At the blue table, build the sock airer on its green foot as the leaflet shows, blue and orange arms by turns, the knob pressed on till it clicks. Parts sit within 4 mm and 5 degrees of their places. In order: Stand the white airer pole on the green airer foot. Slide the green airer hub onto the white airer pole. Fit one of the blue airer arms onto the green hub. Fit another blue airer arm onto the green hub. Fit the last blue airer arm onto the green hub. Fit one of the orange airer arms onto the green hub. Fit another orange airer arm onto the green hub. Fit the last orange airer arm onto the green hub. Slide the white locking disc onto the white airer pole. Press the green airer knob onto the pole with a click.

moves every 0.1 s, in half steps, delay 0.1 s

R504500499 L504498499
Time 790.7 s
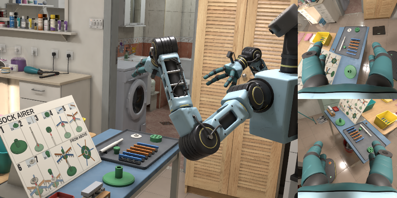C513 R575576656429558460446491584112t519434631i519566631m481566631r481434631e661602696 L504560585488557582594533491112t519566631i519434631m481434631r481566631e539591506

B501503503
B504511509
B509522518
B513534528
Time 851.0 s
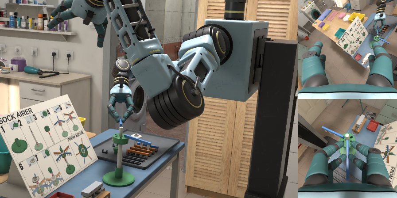C513 R476600589507572430401500489014t519485631i519515631m481509629r481491629e545559650 L453516497458557571590533528112t519566631i519434631m481434631r481566631e515547438

R507512495
R507516495
R505520497
R503522497
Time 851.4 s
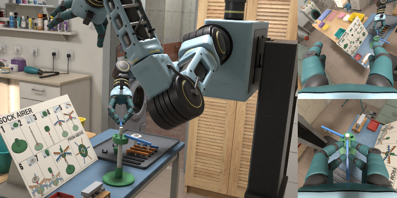C513 R477602588507572431401500489014t519485631i519515631m481509629r481491629e546560650 L453516497458556571590533528112t519566631i519434631m481434631r481566631e515547438

R503524500
R502524501
R502522501
R502516501
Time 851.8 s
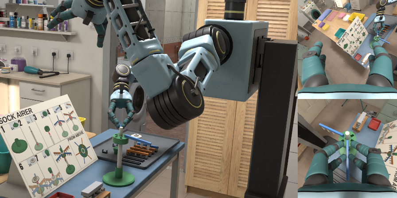C513 R476606588507572431401500489014t519485631i519515631m481509629r481491629e546562649 L453516497458557571590533528112t519566631i519434631m481434631r481566631e515547438

hold
hold
hold
hold
R507500501500506500500
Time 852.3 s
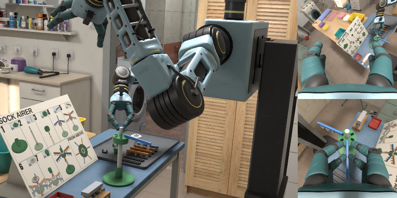C513 R476607588507572431401500489014t519485631i519515631m481509629r481491629e546562648 L453516497458556571590533528112t519566631i519434631m481434631r481566631e515547438

R512500502500516500500
R519500503499532502500
R527498502499548502500
R538500498500568500500
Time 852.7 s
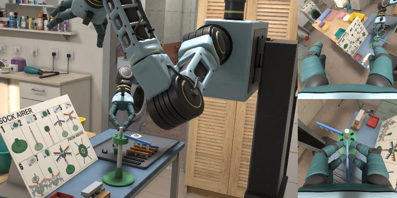C513 R478607588498572431400499503014t519485631i519515631m481509629r481491629e551563652 L453516497458556571590533527112t519566631i519434631m481434631r481566631e515547438

R546500492500586500500
R553500484500600500500
R553498474497606500500
R551496464496610502500
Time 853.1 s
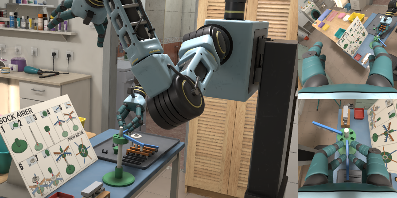C513 R484608587466574442413499549014t519485631i519515631m481509629r481491629e568565659 L453516497458556571590533527112t519566631i519434631m481434631r481566631e515547438

R544492456495612503500
R537492453496614505500
R527490452496618505500
R517492452497620503500
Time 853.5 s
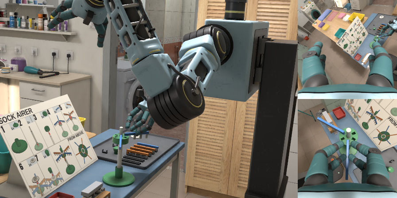C513 R490608580439573469454499589014t519484631i519515631m481509629r481491629e578577650 L453516497458557571590533527112t519566631i519434631m481434631r481566631e515547438

R510492451497620503500e499598321
R504494451500612503500e481574317
R502494454502602501500e469550325
R499494460502588501500e472530341
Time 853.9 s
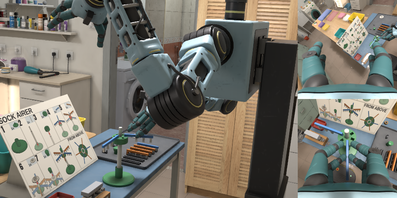C513 R490607574431572508512501599014t519484631i519515631m481509629r481491629e577590624 L453516497458557571590533528112t519566631i519434631m481434631r481566631e515547438

R499494467502572501500e484516354
R499496476502552501500e495506381
R500498484501536498500e502502410
Re501498446
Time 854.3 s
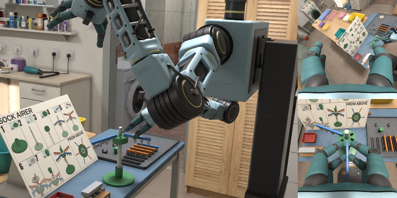C513 R489607570437571530543501590014t519485631i519515631m481509629r481491629e576592605 L453516497458557571590533528112t519566631i519434631m481434631r481566631e515547438

hold
hold
hold
R503500500
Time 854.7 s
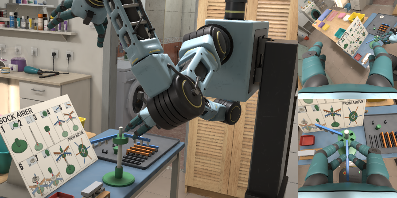C513 R489607569439572533547500588014t519485631i519515631m481509629r481491629e576592601 L453516497458557571590533528112t519566631i519434631m481434631r481566631e515547438

hold
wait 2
Rm500494497r500506497
Rm500500501r500501500
Rt500498500i500502500m500502500r500498500
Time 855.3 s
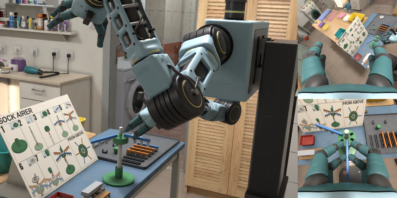C513 R489607569439572533547500588014t519485631i519515631m481510629r481490629e576592601 L453516497458556571590533528112t519566631i519434631m481434631r481566631e515547438

Rt500496500i500504500m500503500r500497500
Ri500503500r500497500
Rt500498500
Rm500504501r500496501
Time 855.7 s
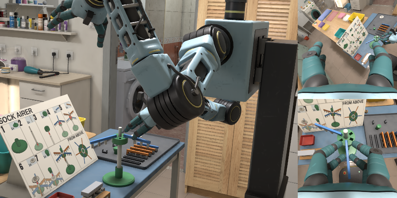C513 R489607569439572533547500588021t519481631i519518631m481512630r481487630e576592601 L453516497458556571590533528112t519566631i519434631m481434631r481566631e515547438

Rm500505501r500496501
Rt500501500m500505501r500496501
Rr500497501
hold
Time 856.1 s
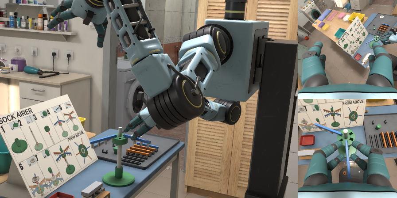C513 R489607569439572533547500588020t519482631i519518631m481517630r481483631e576592601 L453516497458556571590533528112t519566631i519434631m481434631r481566631e515547438

hold
R502484501t500503499i500496499m500498500r500502499e506500484
R503470505t500508497i500489496m500490497r500510496e512500473
R505456528t500503499i500495499m500497499r500504499
R510454560500500500500t500507497i500489496m500490496r500511496
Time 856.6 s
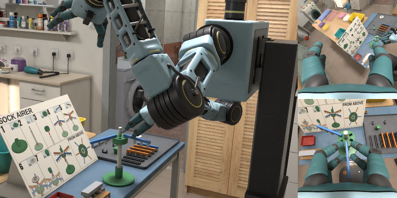C513 R489604570439572532547500588008t519487629i519512629m481512629r481488629e577592599 L453516497458557571590533528112t519566631i519434631m481434631r481566631e515547438

R515468604498500499500t500500501i500500501m500500501r500499501
R519490639500498497500t500504499i500494498m500493498r500506498
R523516660500498497500t500496502i500507503m500506503r500494503e563498602
R525536667500498497500e572490613
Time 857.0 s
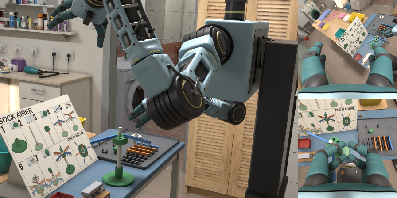C513 R491601588439573531546500589003t519489629i519508629m481509629r481491628e584592608 L453516497458556571590533528112t519566631i519434631m481434631r481566631e515547438

R524556664500498497500e578480615
R524570661500498497500e581470609
R524582658500498497500e580460604
R524586658500498497500e572452597
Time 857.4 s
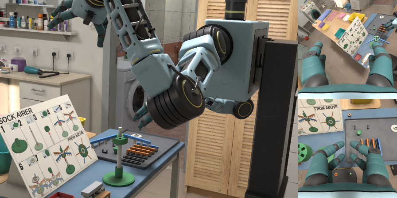C513 R495611613440575529544500590013t519485631i519515631m481515631r481486631e596589626 L453516497458556571590533528112t519566631i519434631m481434631r481566631e515547438

R524588658500498497500e563448590
R522588657498498499500e551446582
R522586651498498499500e539448572
R521580643498498499500
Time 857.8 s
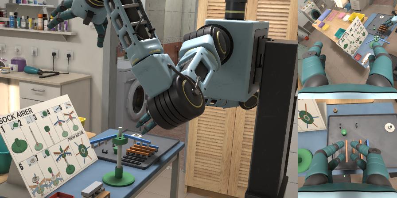C513 R498625637441576528543500590014t519485631i519515631m481515631r481486631e604581639 L453516497458556571590533528112t519566631i519434631m481434631r481566631e515547438

R519568623
R517556601500498497500
R514540574
R510526550
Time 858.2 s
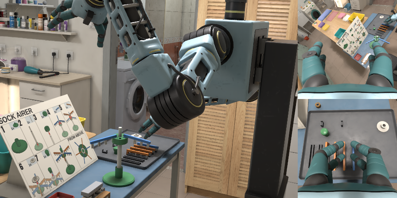C513 R500635654441576527542500591014t519485631i519515631m481515631r481486631e607576646 L453516497458556571590533528112t519566631i519434631m481434631r481566631e515547438

R505514528
hold
hold
hold
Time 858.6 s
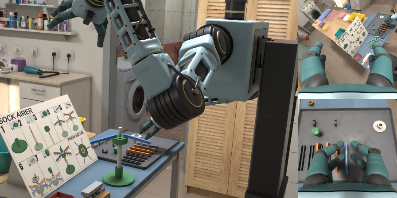C513 R501637657442577527542500591014t519485631i519515631m481515631r481486631e606575647 L453516497458557571590533528112t519566631i519434631m481434631r481566631e515547438

R503500500
hold
hold
hold
hold
R501500498
hold
hold
R501498498
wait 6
R500510500
R500522500
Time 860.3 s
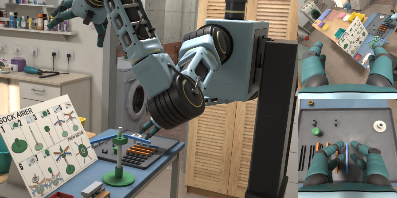C513 R500637657442577527542500591014t519485631i519515631m481515631r481486631e606575646 L453516497458557571590533528112t519566631i519434631m481434631r481566631e515547438

R498532499
R500536500
R500534500e491508495
R502530501e493506496
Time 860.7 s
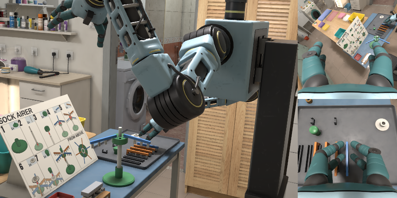C513 R500641657442577527542500591014t519485631i519515631m481515631r481486631e605577644 L453516497458557571590533528112t519566631i519434631m481434631r481566631e515547438

R502522501
R503514500
hold
hold
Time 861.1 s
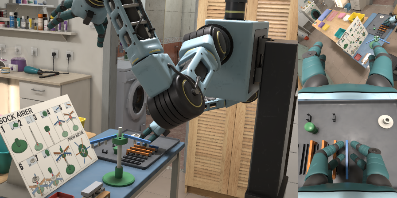C513 R500645657442577527542500591014t519485631i519515631m481515631r481486631e604578644 L453516497458557571590533528112t519566631i519434631m481434631r481566631e515547438

hold
hold
Rm500487495r500513495
hold
Rm500488495r500512495
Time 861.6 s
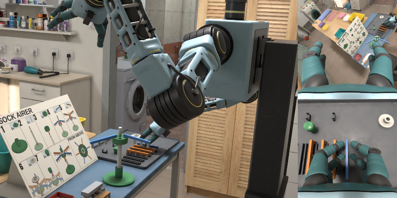C513 R500645657442577527542500591014t519485631i519515631m481511630r481490629e604578644 L453516497458557571590533528112t519566631i519434631m481434631r481566631e515547438

Rm500488494r500512494
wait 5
R502490501
R501476498499498502500
R499452492499492502500
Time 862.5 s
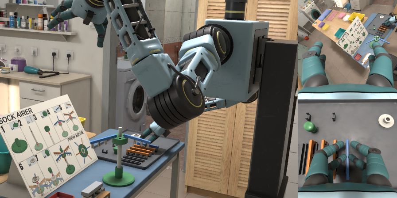C513 R500645657442577527542500591014t519485631i519515631m481509629r481491629e604577644 L453516497458557571590533528112t519566631i519434631m481434631r481566631e515547438

R495432481500482500500
R485414456500456500500
R477406428500428500500
R469402403500404500500
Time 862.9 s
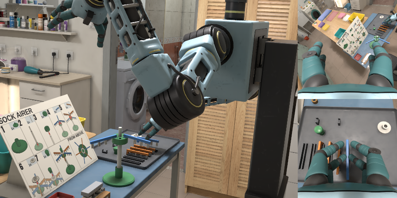C513 R498634653439576520530500595014t519485631i519515631m481509629r481491629e605571652 L453516497458556571590533528112t519566631i519434631m481434631r481566631e515547438

R465400390500392500500
R463398385499386502500
R460396383497384500500
R458394382497382500500
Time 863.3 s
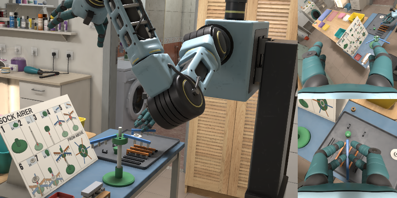C513 R492620636438577485476499597014t519485631i519515631m481509629r481491629e598560663 L453516497458556571590533528112t519566631i519434631m481434631r481566631e515547438

R457392380497380500500
R456394375497378503500
R455402371496376502500
R451422362496376502500
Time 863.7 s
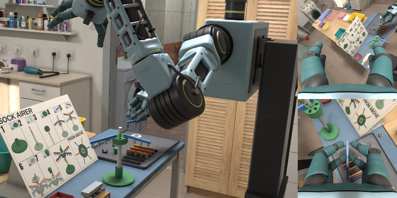C513 R486604617458577452424499565014t519485631i519515631m481509629r481491629e579561664 L453516497458557571590533528112t519566631i519434631m481434631r481566631e515547438

R448446360499380502500
R453476369499394502500
R462498390499414502500
R476514425500444500500
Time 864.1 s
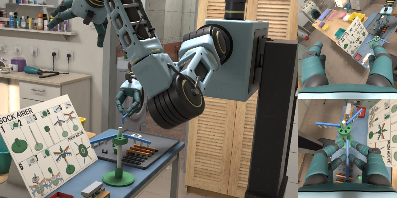C513 R478597596494576436400500510014t519485631i519515631m481509629r481491629e552563653 L453516497458557571590533528112t519566631i519434631m481434631r481566631e515547438

R489518460
R499514486502488501500
R504508498
hold
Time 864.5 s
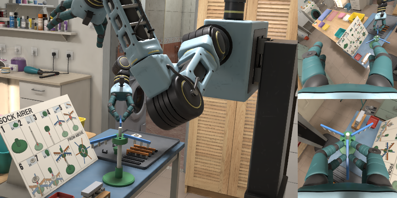C513 R476599589506576436400500491014t519485631i519515631m481509629r481491629e546563648 L453516497458557571590533528112t519566631i519434631m481434631r481566631e515547438

hold
hold
hold
hold
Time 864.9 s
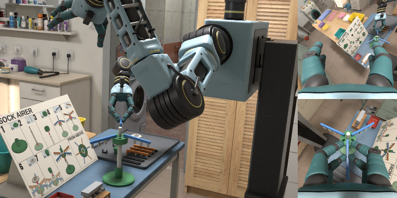C513 R476600589506577436400500491014t519485631i519515631m481509629r481491629e546563648 L453516497458557571590533528112t519566631i519434631m481434631r481566631e515547438

hold
hold
hold
hold
R503498503
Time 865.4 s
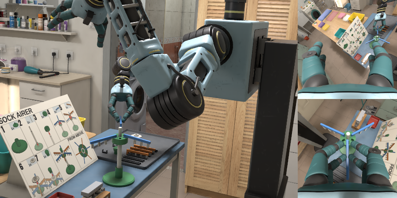C513 R476600589506577436400500491014t519485631i519515631m481509629r481491629e546563648 L453516497458557571590533528112t519566631i519434631m481434631r481566631e515547438

hold
hold
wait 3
R501502498
R501506496
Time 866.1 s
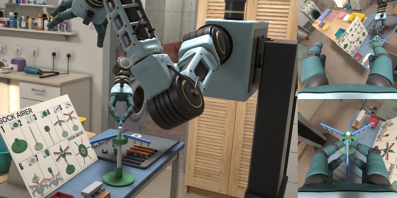C513 R476600589505577436400500491014t519485631i519515631m481509629r481491629e546563648 L453516497458556571590533528112t519566631i519434631m481434631r481566631e515547438

R499512492499498502500
R499516489
R499520492
R501522496
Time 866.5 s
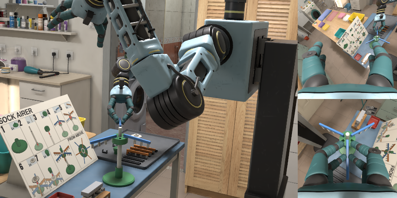C513 R476602587506576436400499490014t519485631i519515631m481509629r481491629e546564646 L453516497458557571590533528112t519566631i519434631m481434631r481566631e515547438

R503524500
R504526501
R504524501
R503518500
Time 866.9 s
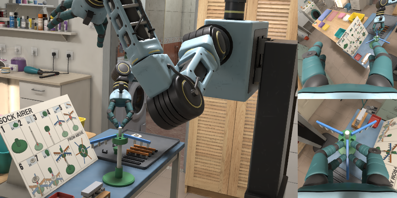C513 R476606587506576436400499490014t519485631i519515631m481509629r481491629e546565646 L453516497458557571590533528112t519566631i519434631m481434631r481566631e515547438

hold
hold
hold
hold
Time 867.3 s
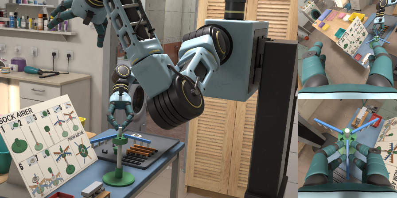C513 R476607587506576436400499490014t519485631i519515631m481509629r481491629e546565645 L453516497458556571590533528112t519566631i519434631m481434631r481566631e515547438

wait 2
R506500502500508500500
R512500502500518500500
R520500501500536500500
R531500500500554500500e570516541
